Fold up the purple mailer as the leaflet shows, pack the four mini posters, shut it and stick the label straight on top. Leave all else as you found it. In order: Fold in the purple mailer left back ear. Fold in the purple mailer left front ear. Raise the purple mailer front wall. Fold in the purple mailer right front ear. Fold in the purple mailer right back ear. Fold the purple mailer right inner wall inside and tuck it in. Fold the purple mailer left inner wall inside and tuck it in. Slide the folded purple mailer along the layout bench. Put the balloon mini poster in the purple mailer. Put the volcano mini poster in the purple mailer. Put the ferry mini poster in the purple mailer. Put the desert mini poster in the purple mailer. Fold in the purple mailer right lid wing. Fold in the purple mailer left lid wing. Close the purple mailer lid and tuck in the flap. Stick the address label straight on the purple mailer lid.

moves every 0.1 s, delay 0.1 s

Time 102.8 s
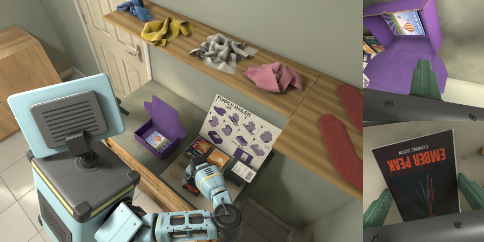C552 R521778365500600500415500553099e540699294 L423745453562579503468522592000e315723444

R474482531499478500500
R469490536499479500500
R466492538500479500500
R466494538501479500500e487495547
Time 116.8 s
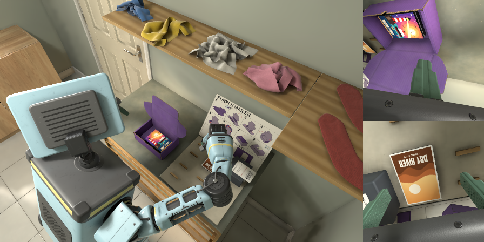C552 R543762396500600500424500565110e535693321 L422745454562579503468522592000e315722444

R507505501
R515512502500501500497
R518521503
R517527503
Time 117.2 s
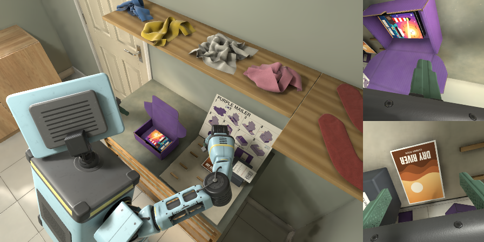C552 R548765397500600500424500566107e535695322 L422745454562579503468521592000e315722444

R510531502
R504531501
R501531500e500514505
R500529500e499511504
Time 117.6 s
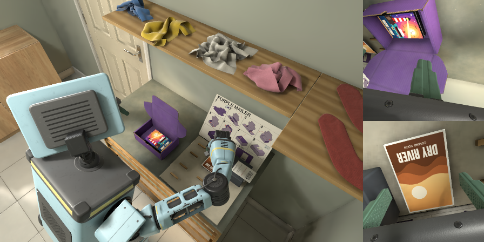C552 R551779398500600500424500566107e535703325 L423745454561579503468521592000e315723444

R500522500
R500514500
R499509500
hold
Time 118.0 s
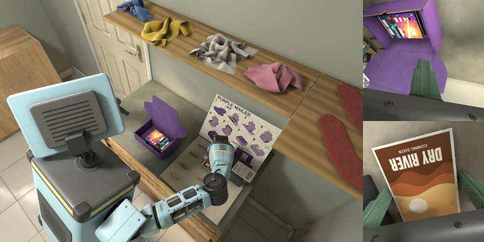C552 R551788398500600500425500566107e534708327 L423745454561579503468521592000e315723444

R500500500
R500500500500500500485
hold
R500500500
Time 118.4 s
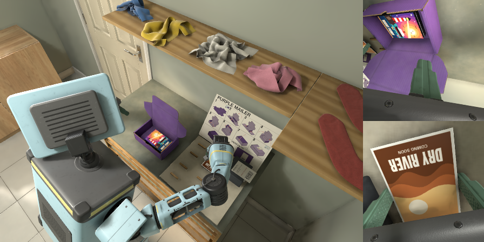C552 R551788398500600500425500566099e534708327 L423745454562579503468522592000e315723444

hold
R500500500500500500492
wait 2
R496491503500496500500
R492481507500492500500
R488469511500487500500
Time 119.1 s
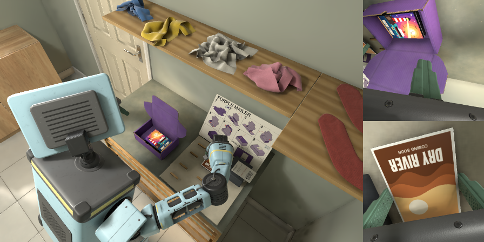C552 R550786399500600500422500562099e534707327 L423745454561579503468522592000e315723444

R483462510500484500500e497479503
R471469499500482500500e501478492
R460481487500481500500e505483482
R455491481500481501500e505487482
